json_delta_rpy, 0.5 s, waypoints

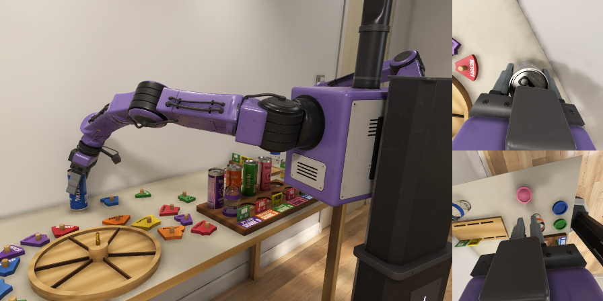R 541 -360 172, 0 -1 -100, -97 -25 0, 15. L 615 609 81, 17 33 -93, 89 -46 0, 57. Base. Camera -474 677 466, 84 -48 -25, -49 -87 4

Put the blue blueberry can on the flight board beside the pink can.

{"right": {"position": {"x": 0.0, "y": -0.2, "z": -0.1}}, "left": {"position": {"x": 0.3, "y": 0.3, "z": 30.0}, "rotation": {"roll": 0.0, "pitch": 0.1, "yaw": 0.0}, "grip": 0.55}}
